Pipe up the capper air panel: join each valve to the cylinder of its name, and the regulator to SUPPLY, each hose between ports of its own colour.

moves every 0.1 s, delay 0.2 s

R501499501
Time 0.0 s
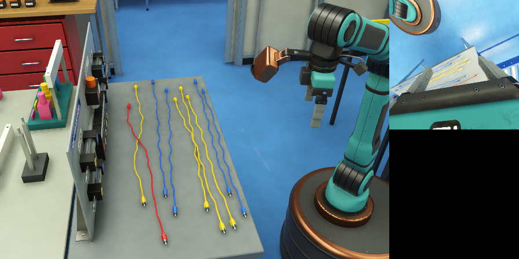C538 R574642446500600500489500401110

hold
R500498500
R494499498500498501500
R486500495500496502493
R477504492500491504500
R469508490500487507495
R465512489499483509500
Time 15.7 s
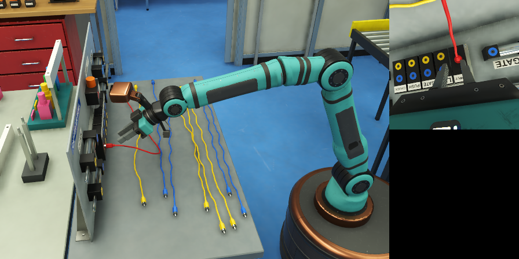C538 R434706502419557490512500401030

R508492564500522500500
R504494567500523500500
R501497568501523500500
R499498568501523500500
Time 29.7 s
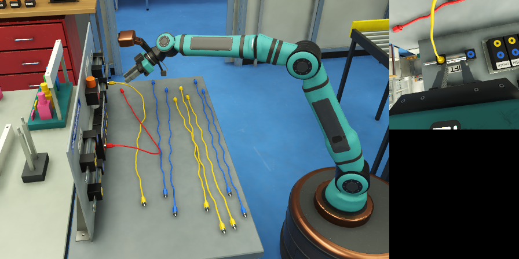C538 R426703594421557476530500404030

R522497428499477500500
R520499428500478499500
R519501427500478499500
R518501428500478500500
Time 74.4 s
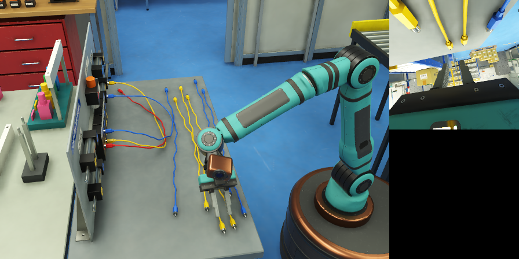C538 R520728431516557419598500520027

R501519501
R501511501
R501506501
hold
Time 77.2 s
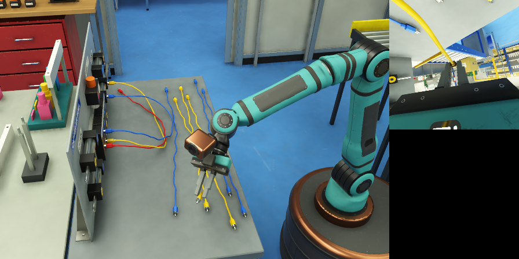C538 R501710437465558426590499457014

R462489511500524501500
R462490511500524501500
R462491511500524501500
R461492510501524500500
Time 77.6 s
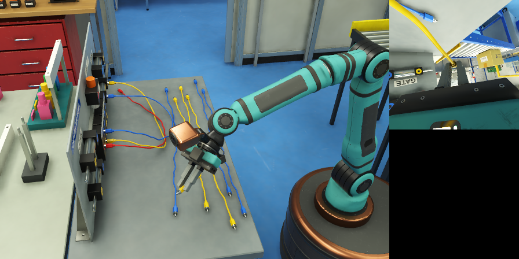C538 R487706440445557439574499433014

R461493509501524500500
R460494508501524501500
R460496508500524501500
R458497507500524501500
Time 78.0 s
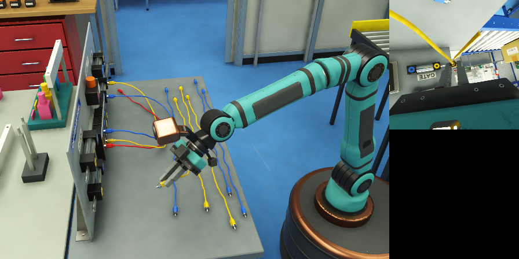C538 R473704444431558458552499414014

R456499506500523501500
R454501505501519501500
R454504504501514501500
R460505503501509501500
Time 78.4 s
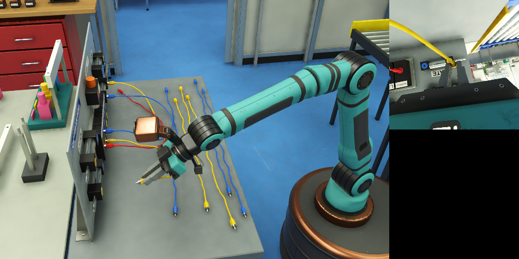C538 R458703445421558478526499403014

R470504501
R483502501
hold
R499499501
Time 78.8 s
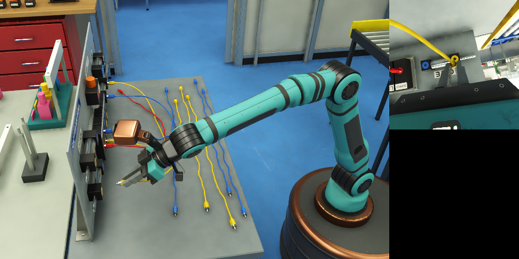C538 R445705446419557487516500401014

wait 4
R501498501
hold
hold
R499500501
R495503500
R489510499
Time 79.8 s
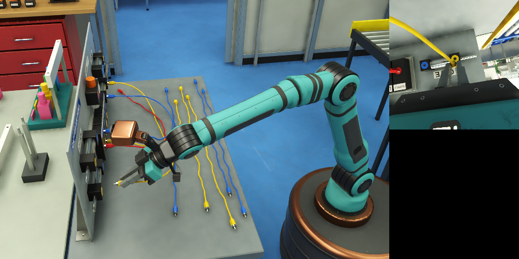C538 R444705446419557487516500401014

R484515498
R483514498
R483510498
R486503498
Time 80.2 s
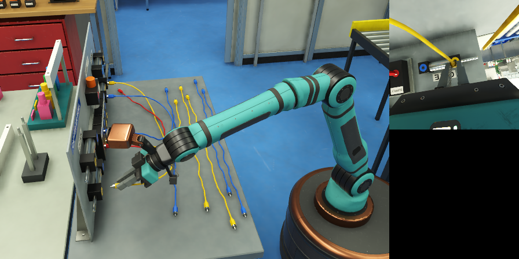C538 R440709445419557487516500401014

R489500499
R490500499
R490499499499500501500
R488499498499500502500
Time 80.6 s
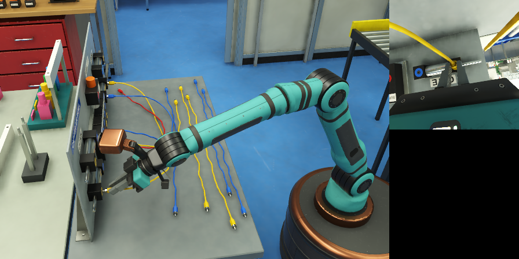C538 R434712444419557487516500401014

R486500498
R486500498
R486500498
hold
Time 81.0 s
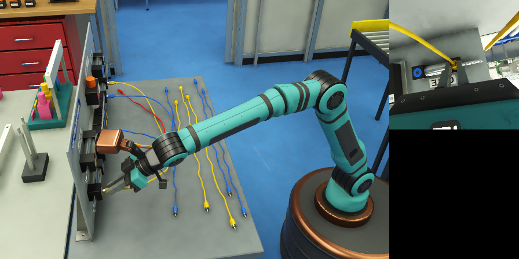C538 R433712444419558487516500401014

hold
R497499500
R503499501499500501500
R504498501
hold
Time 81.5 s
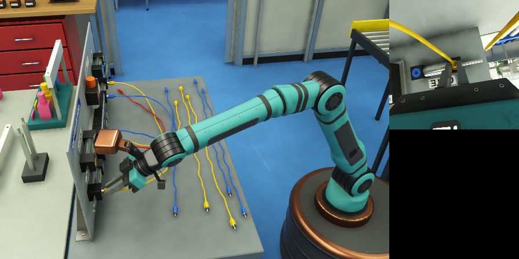C538 R432712444419558487516500401014

hold
R503498502500500500516
hold
hold
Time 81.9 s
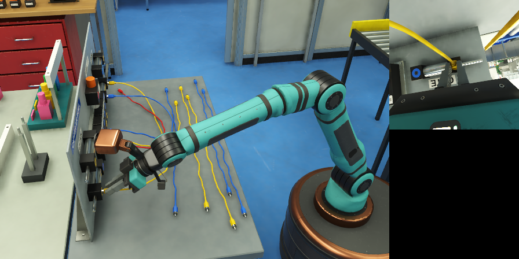C538 R432712444419557487516500401014

hold
hold
hold
hold
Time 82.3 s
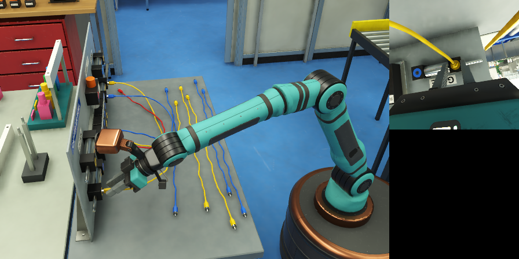C538 R433712444419557487516500401030

R503497501
R509494502
R516490504
R525484509500501500500
R533480516500503500500
R537480529500507500500
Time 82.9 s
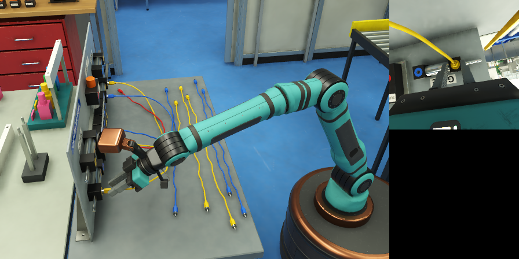C538 R435711445419557487516500401030

R538480541500512500500
R534483553500517500500
R529487561500520500500
R525491566501521500500
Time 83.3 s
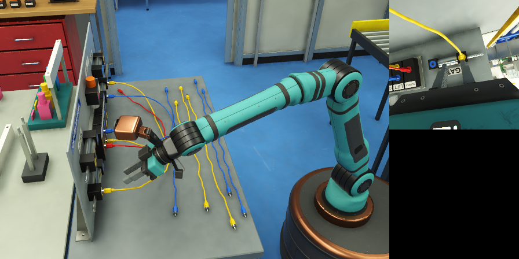C538 R447704453418557493508500400030

R522495569501522500500
R520497570501522499500
R518498571500523499500
R516499571500523500500
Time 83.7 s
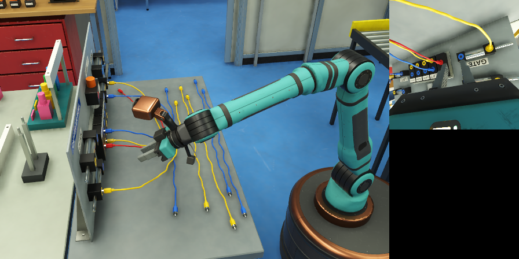C538 R456701475419557513484500401030

R515500572500523500500
R515501572501522500500
R514502572501522499500
R513503572501522499500
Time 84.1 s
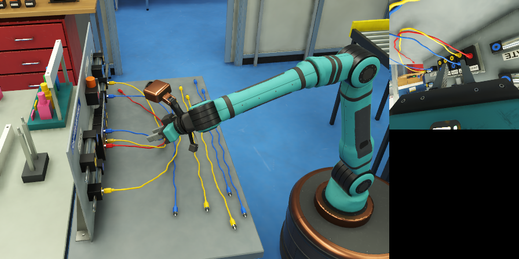C538 R462701500425557534458499409030

R512503572501523500500
R512504571501522500500
R512505571500522500500
R511505571500522500500
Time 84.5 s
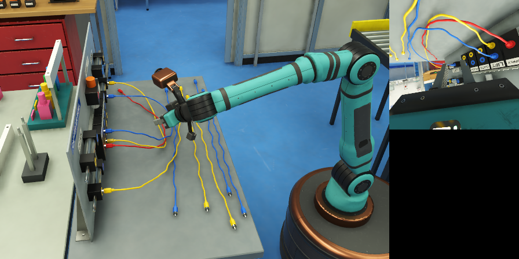C538 R466702525437557552436500423030

R511506571500522500500
R510507570501522499500
R510508570501522499500
R509510569501522499500
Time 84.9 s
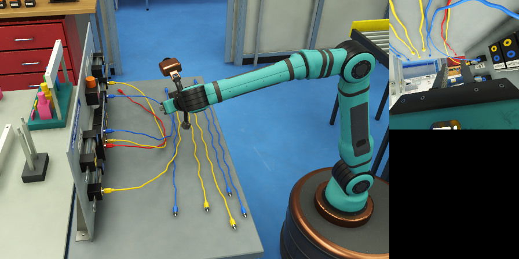C538 R470705549452557567418499442030

R509511569500521500500
R510513568500520500500
R509515567500519500500
R509519564501516500500
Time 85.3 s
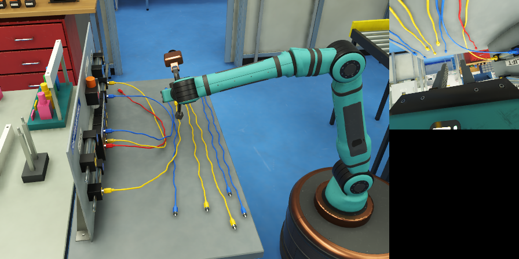C538 R473708573471557577406500465030

R508522558501512500500
R507523546500507500500
R505520533
R504514519
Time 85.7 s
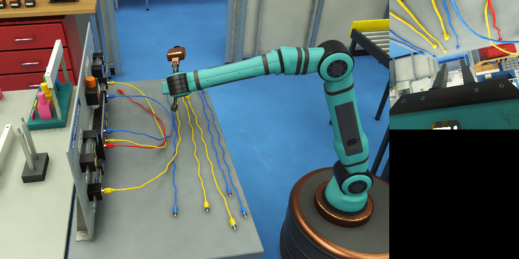C538 R476715596487557581401500484030

R502508509
hold
hold
hold
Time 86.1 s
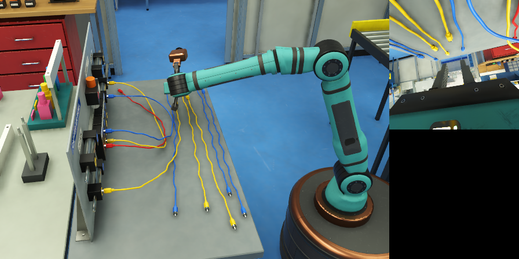C538 R477721605489558581401499487030

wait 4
R501499499
hold
hold
hold
R501502500500501500500
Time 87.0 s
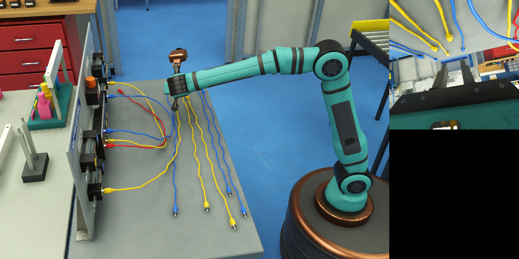C538 R477721605489558581401500487030

R501506500500501499497
R500517501
R501527501501502500500
R501532502
R501532501
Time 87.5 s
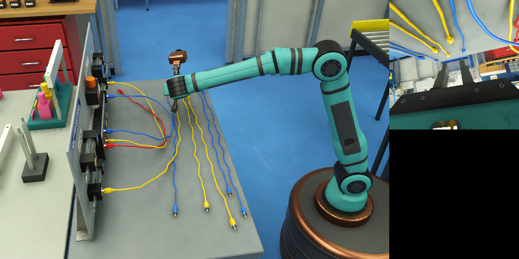C538 R477724605490558581401500488027

R501526501
R501520500
R501512500
R501505500
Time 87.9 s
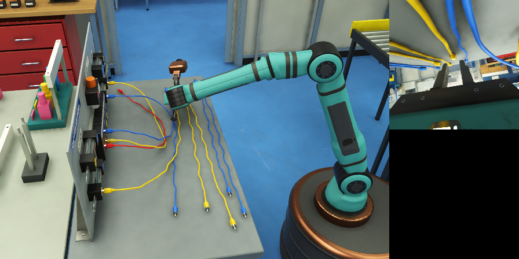C538 R477735606491557582401500490027

R501501500
hold
R501499500499500500473
hold
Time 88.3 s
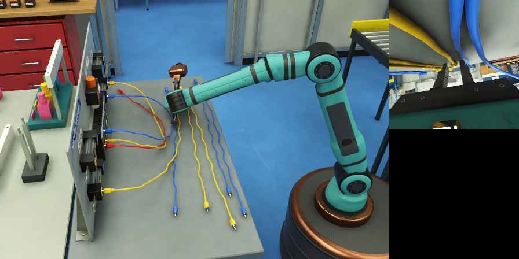C538 R477739606491557582401500490027

hold
hold
hold
hold
R501498500
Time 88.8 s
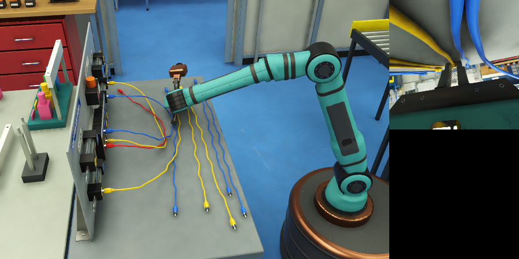C538 R477739606491558581401500490014

R501496500
R501490499
R501483499500498500500
R500473497500495500500
R499466494500490500500
R497462488500485500500
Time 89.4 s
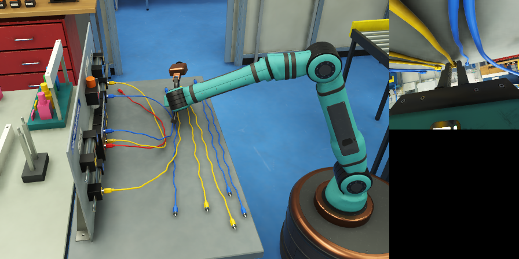C538 R477736605491558581401500489014

R495462482500481501500
R492467475500479501500
R490471470500478501500
R488476466500478500500
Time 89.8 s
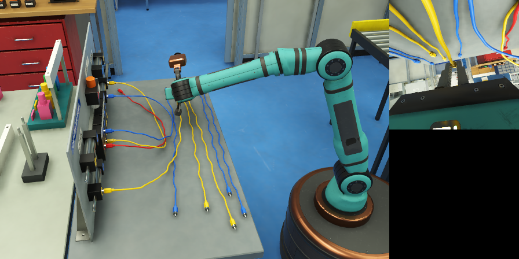C538 R476724602479558579404501474014

R487479464500477500500
R486483462500477501500
R485485461500477501500
R485487460500477501500
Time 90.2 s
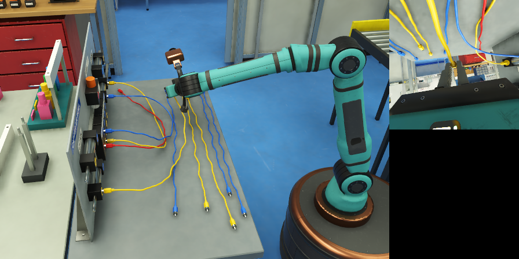C538 R472715590459557571414501449014

R484488460499477500500
R484491461499477500500
R483492461499477500500
R483493461500478501500
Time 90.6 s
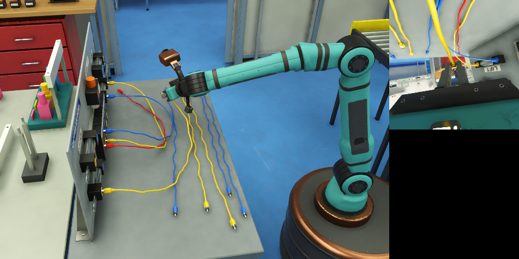C538 R466711576440557557432501427014

R482493460499478501500
R482494460499477501500
R481495461499477500500
R480496462500477500500
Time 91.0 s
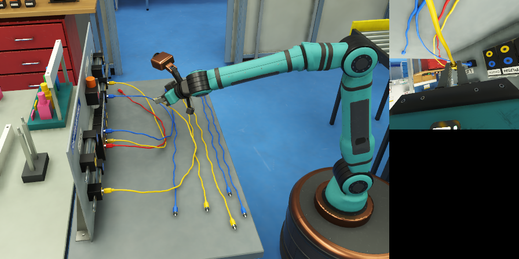C538 R460709563428557538454501411014

R479497463499477501500
R478498463499477501500
R476499464499478501500
R473500464499479500500
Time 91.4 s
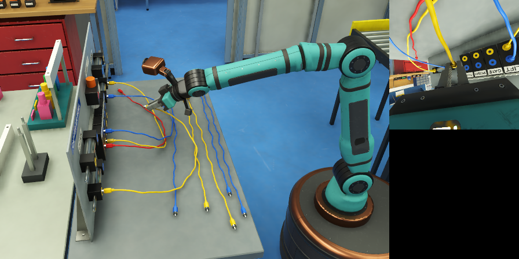C538 R453708549420558517480501402014

R471502464499480500500
R467504466499484500500
R465506469499489500500
R469507476500494500500
